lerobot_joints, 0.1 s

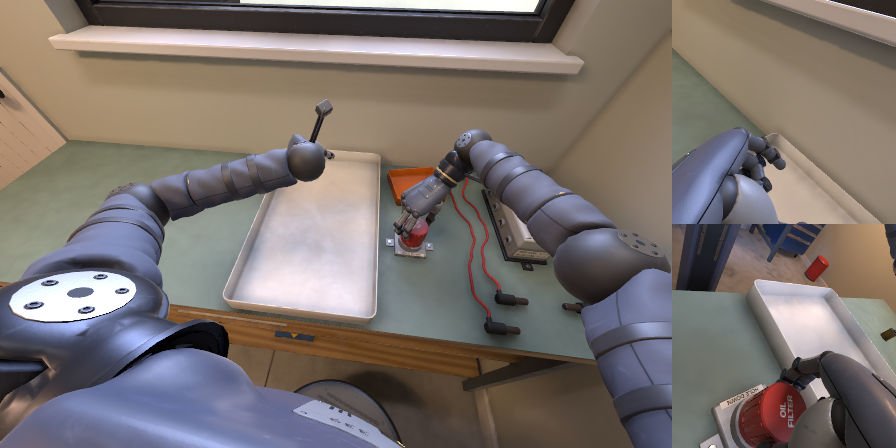R joints 79 -2 -87 34 116 -94 -108, 560 26 74, 1 0 -100, -80 60 -1, 55, tips 18 12 125, 26 82 126, 7 83 126, -10 43 56, -22 42 51. L joints 49 54 -55 114 9 -90 145, 618 330 175, 77 -13 -62, -17 -99 0, 39, tips 15 -10 124, 15 -84 125, 6 -43 74, -10 -40 67, -22 -39 60. Torso joints 712. Base. Head 26 51. Camera 118 34 578, 56 28 -78, 44 -90 0
{"right_j1.pos": 79.0, "right_j2.pos": -2.3, "right_j3.pos": -86.7, "right_j4.pos": 34.2, "right_j5.pos": 115.6, "right_j6.pos": -94.0, "right_j7.pos": -107.7, "right_grip.pos": 58, "right_thumb_x.pos": 18.4, "right_thumb_y.pos": 12.2, "right_thumb_z.pos": 124.9, "right_index_x.pos": 26.2, "right_index_y.pos": 82.4, "right_index_z.pos": 125.7, "right_middle_x.pos": 6.5, "right_middle_y.pos": 82.7, "right_middle_z.pos": 125.9, "right_ring_x.pos": -10.4, "right_ring_y.pos": 43.0, "right_ring_z.pos": 55.8, "right_little_x.pos": -22.0, "right_little_y.pos": 41.7, "right_little_z.pos": 51.1, "left_j1.pos": 48.9, "left_j2.pos": 54.0, "left_j3.pos": -55.3, "left_j4.pos": 114.2, "left_j5.pos": 8.7, "left_j6.pos": -90.2, "left_j7.pos": 144.7, "left_grip.pos": 41, "left_thumb_x.pos": 15.2, "left_thumb_y.pos": -9.5, "left_thumb_z.pos": 124.4, "left_index_x.pos": 15.2, "left_index_y.pos": -84.2, "left_index_z.pos": 125.3, "left_middle_x.pos": 6.2, "left_middle_y.pos": -43.4, "left_middle_z.pos": 74.3, "left_ring_x.pos": -10.0, "left_ring_y.pos": -40.1, "left_ring_z.pos": 66.6, "left_little_x.pos": -21.5, "left_little_y.pos": -39.3, "left_little_z.pos": 60.0, "t1.pos": 712.3, "forward.pos": 0.0, "left.pos": 0.0, "turn_left.pos": 0.0, "pan.pos": 26.1, "tilt.pos": 51.2}

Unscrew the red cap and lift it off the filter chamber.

{"right_j1.pos": 77.9, "right_j2.pos": 6.2, "right_j3.pos": -85.7, "right_j4.pos": 48.3, "right_j5.pos": 116.2, "right_j6.pos": -82.9, "right_j7.pos": -90.7, "right_grip.pos": 70, "right_thumb_x.pos": 16.3, "right_thumb_y.pos": 3.2, "right_thumb_z.pos": 123.9, "right_index_x.pos": 25.2, "right_index_y.pos": 90.4, "right_index_z.pos": 124.7, "right_middle_x.pos": 6.5, "right_middle_y.pos": 89.7, "right_middle_z.pos": 124.9, "right_ring_x.pos": -10.4, "right_ring_y.pos": 42.0, "right_ring_z.pos": 57.8, "right_little_x.pos": -22.0, "right_little_y.pos": 41.7, "right_little_z.pos": 53.1, "left_j1.pos": 49.0, "left_j2.pos": 53.9, "left_j3.pos": -55.3, "left_j4.pos": 114.3, "left_j5.pos": 8.7, "left_j6.pos": -90.5, "left_j7.pos": 144.6, "left_grip.pos": 41, "left_thumb_x.pos": 15.3, "left_thumb_y.pos": -9.2, "left_thumb_z.pos": 124.4, "left_index_x.pos": 15.5, "left_index_y.pos": -84.7, "left_index_z.pos": 125.3, "left_middle_x.pos": 6.2, "left_middle_y.pos": -43.4, "left_middle_z.pos": 73.6, "left_ring_x.pos": -10.0, "left_ring_y.pos": -40.1, "left_ring_z.pos": 66.7, "left_little_x.pos": -21.3, "left_little_y.pos": -39.3, "left_little_z.pos": 60.1, "t1.pos": 711.8, "forward.pos": 0.0, "left.pos": 0.0, "turn_left.pos": 0.0, "pan.pos": 26.1, "tilt.pos": 51.1}
